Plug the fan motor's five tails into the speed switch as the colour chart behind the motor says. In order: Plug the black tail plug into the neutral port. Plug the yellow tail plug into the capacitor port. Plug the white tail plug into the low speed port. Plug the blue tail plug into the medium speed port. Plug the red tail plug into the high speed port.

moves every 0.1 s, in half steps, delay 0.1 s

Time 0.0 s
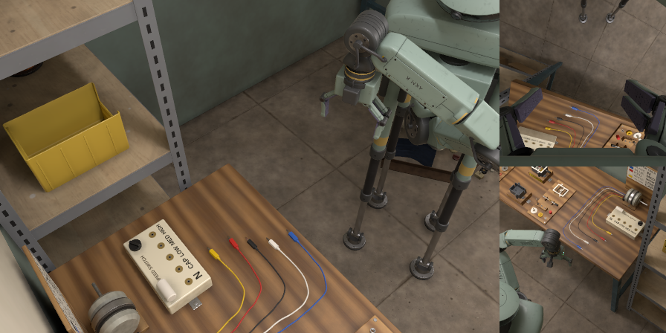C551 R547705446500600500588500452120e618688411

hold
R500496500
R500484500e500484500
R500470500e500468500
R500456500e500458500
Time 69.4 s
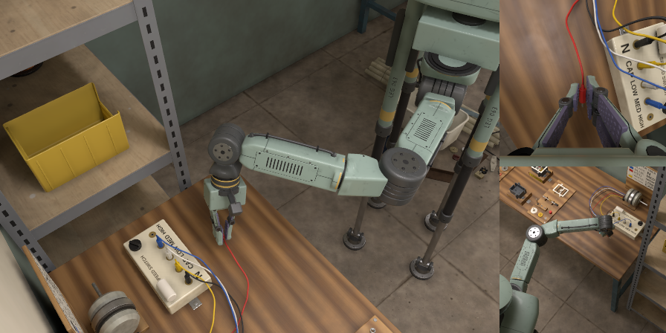C551 R470746400489593466407478472011e565702405

R463488510467520503500
R463486510467520503500
R463486513470520503500
R464488509470520503500
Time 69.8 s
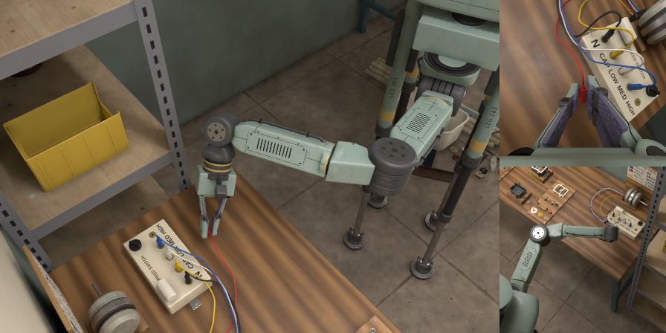C551 R463744402481584449404473490011e562699408

R463488510469520502500
R463486510469520502500
R463486513469520502500e485482517
R464486512467520503500
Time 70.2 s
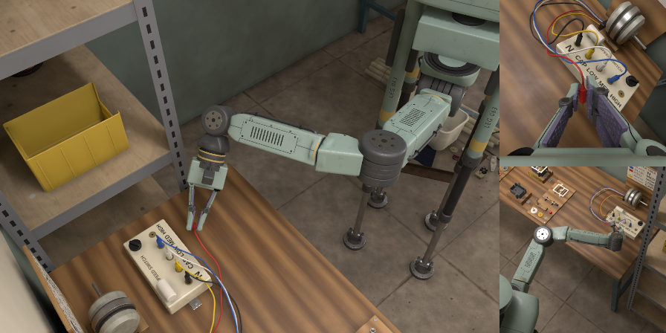C551 R455741404472571435405471510011e557696412

R463486513469520502500
R463488510469520502500
R463488510469520502500
R463486513469522502500
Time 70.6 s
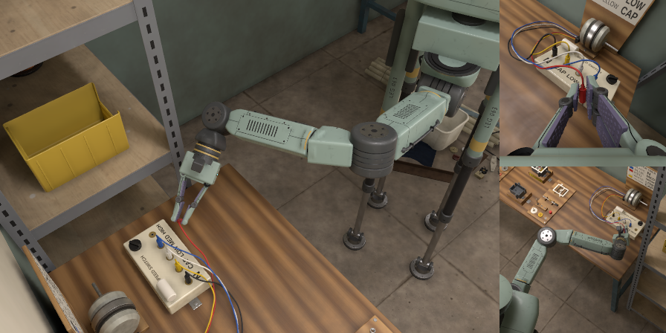C551 R447738407460553425408475531011e553694415

R463486513469522502500
R464486512467520503500
R464490506467520503500e488492514
R467492501470520503500
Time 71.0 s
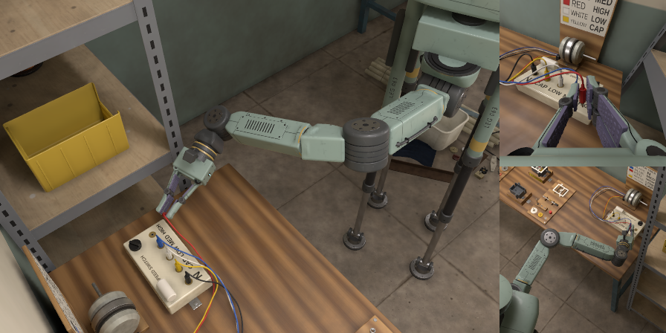C551 R438735409446531422416485552011e549692419

R472496491472520502500
R474502484472520502500
R476508481472518502500
R485510484479514501500
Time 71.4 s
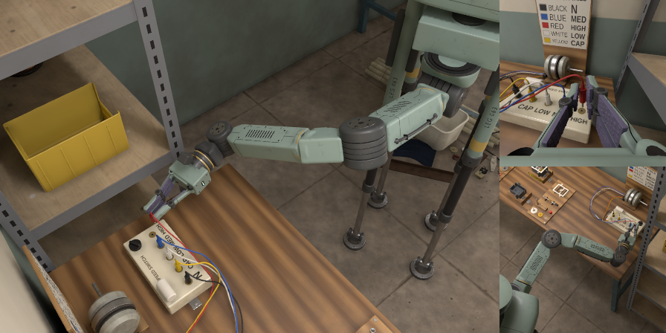C551 R432736406435514425424496565011e549694419

R490512490487508501500
R496516496493504501500
R497518500
R500512500
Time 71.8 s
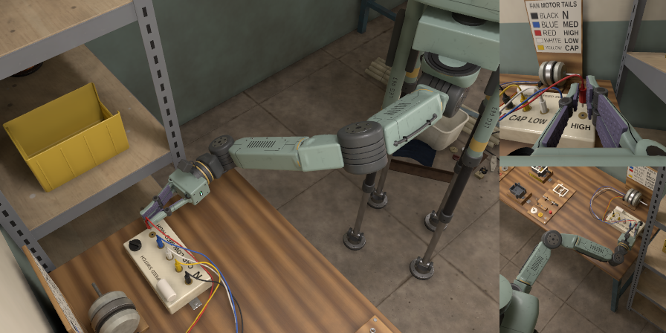C551 R430739405432508428427500569011e549696419

R500506500
hold
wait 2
R500502500
R500506500
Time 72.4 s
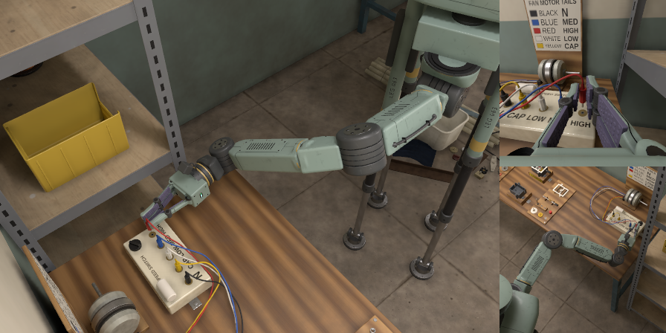C551 R430740405432509427427500569011e549697419

R500510500
R500512500
R500514500
R500514500
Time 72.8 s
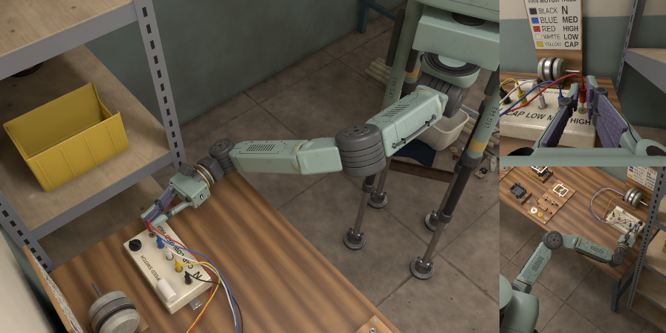C551 R430741405432509427427500569011e548698419

R501514499
R501514499
R500510500
R500510500
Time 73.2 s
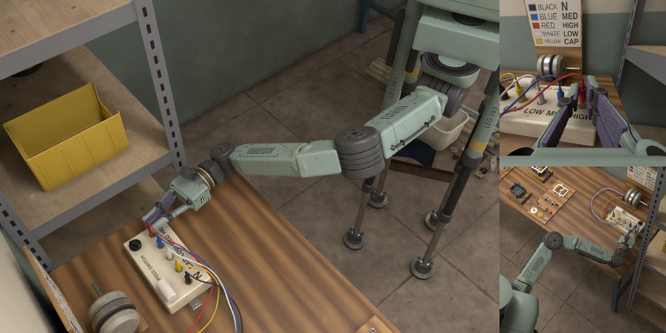C551 R430744405432508427427500569011e548700419

hold
hold
R500514500503500497500
R500520500e497500503
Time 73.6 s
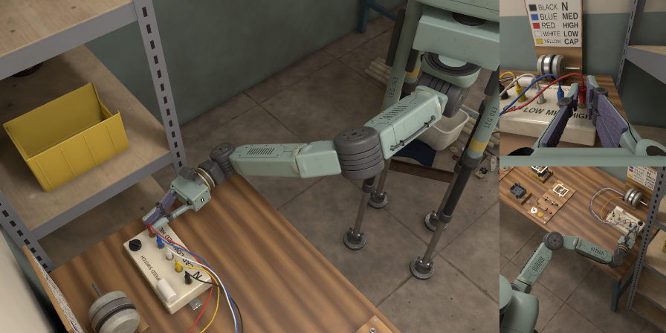C551 R430744405432508427427500569011e548701419

R500524500503500497500
R500530500503500494500
R499534499504500493500
R499536499
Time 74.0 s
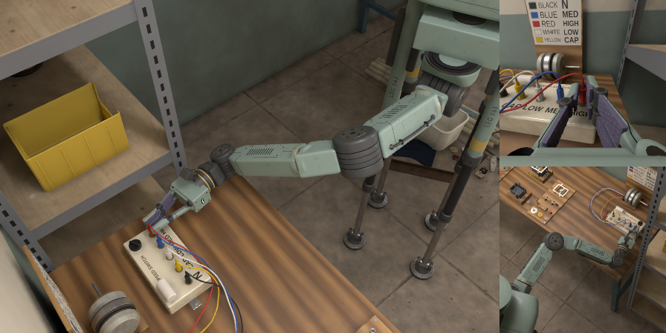C551 R430745405432508427427500568011e547701419

R500532500506500494500
R500528500
R501520499504502496500
R501512499
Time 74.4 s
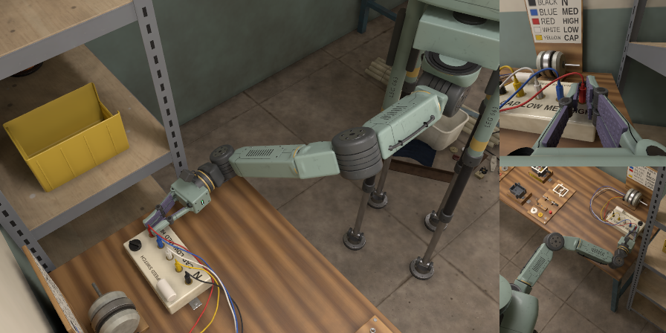C551 R430747405432509427427500568011e547702419

R503504500500500497500
R501496501
hold
R503496500500500500500
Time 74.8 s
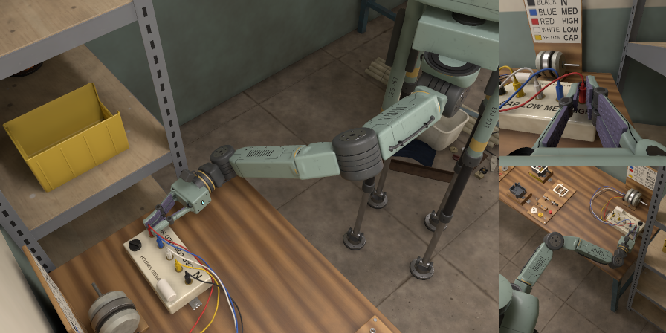C551 R430747405432509428427500569011e547701419

hold
hold
R503496500500500500517
hold
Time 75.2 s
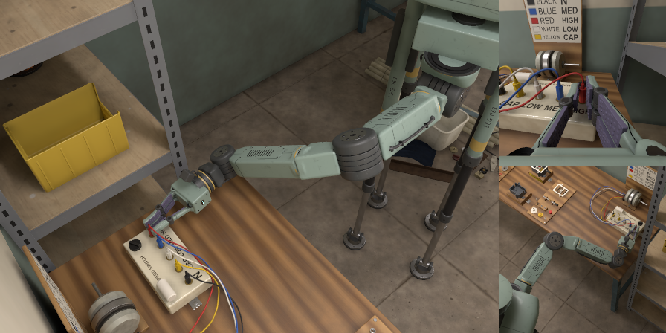C551 R430747405431509428427500569011e548701419

hold
R500498500
hold
hold
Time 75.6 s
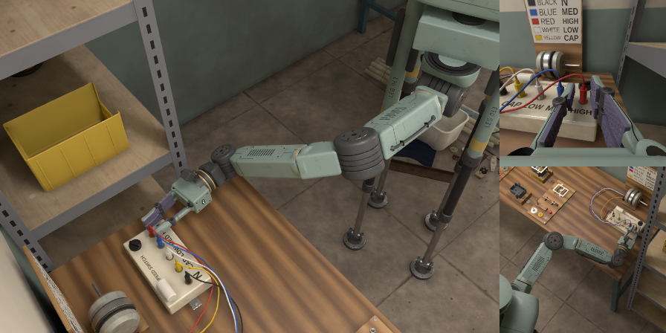C551 R431746405431509428427500569028e548700419

hold
R504500504
R508498509
R518492519501500499500
R528484529504500496500
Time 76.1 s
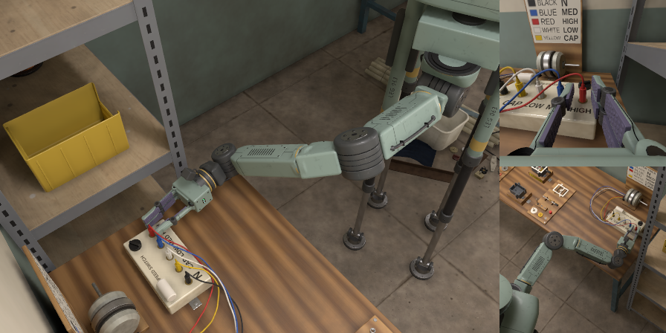C551 R432746406431509428428500569028e549699418

R537476536512498489500e519460493
R541472538517498483500e526448492
R544472532520500481500e534444490
R546474528523500478500e540462481
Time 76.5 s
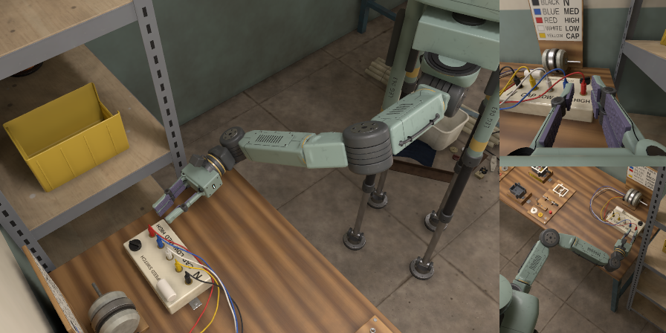C551 R439741413433519429427500569028e552692417

R543476522525500477500e537488475
R539478518523500478500e535488478
R531484515519500482500e523492486
R520490509512500489500e513502490
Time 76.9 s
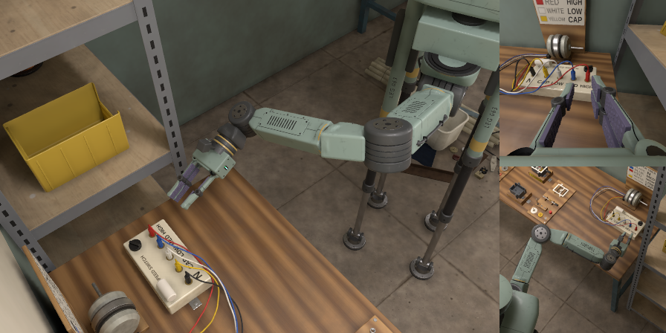C551 R449735419438544435427500569028e562686412

R508496503506500494500
R503498500
hold
hold
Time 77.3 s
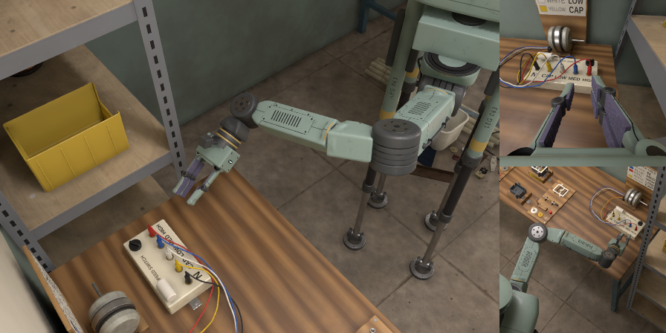C551 R451735420440549437428500569028e563687411

hold
hold
hold
hold
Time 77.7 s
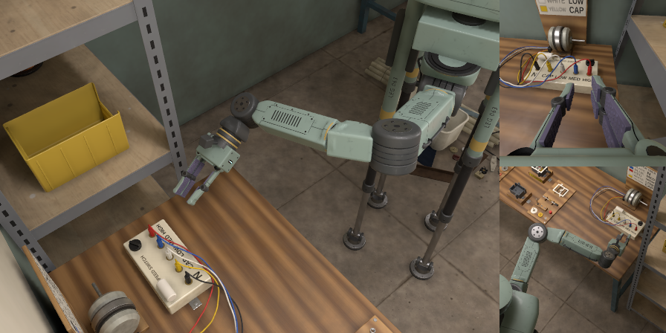C551 R451735420440548437428500569028e563687411

hold
hold
hold
hold
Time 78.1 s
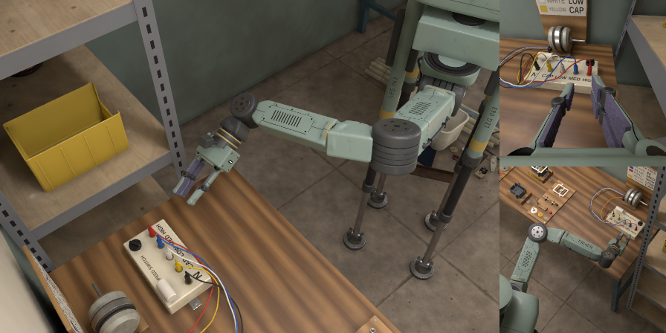C551 R451735420440548437428500569028e563687411

done
